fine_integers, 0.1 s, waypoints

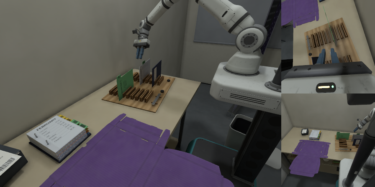R 668 36 226, -9 57 -82, 98 -8 -17, 17. Base. Camera 125 904 535, 46 -73 -51, -86 -51 -3
66774,3583,22576,-19456,-17079,-4328,1748,0,0,0

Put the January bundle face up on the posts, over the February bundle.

67130,-2024,22099,-19090,-18809,-4223,1748,99,0,0
